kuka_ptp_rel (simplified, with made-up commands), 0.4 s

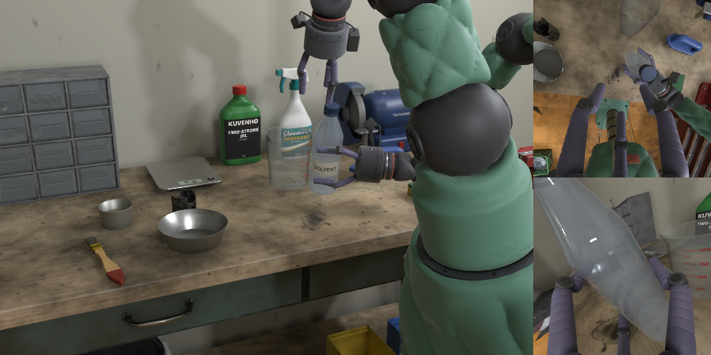R joints 7 56 36 70 106 70 -6, 627 66 126, 47 88 6, 85 -47 24, 84. L joints -14 16 7 108 -33 36 -107, 550 106 310, 34 -8 -94, 57 -77 28, 57. Torso joints 364. Camera -502 641 568, 87 -34 -36, -37 -93 0

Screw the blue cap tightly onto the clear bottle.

R: PTP_REL {A1 -0.19, A2 1.87, A3 -0.51, A4 0.49, A5 0.72, A6 -1.91, A7 8.01}
R: GRIP(75.6)
L: PTP_REL {A1 6.70, A2 -6.15, A3 -0.80, A4 4.85, A5 3.39, A6 -0.73, A7 -9.44}
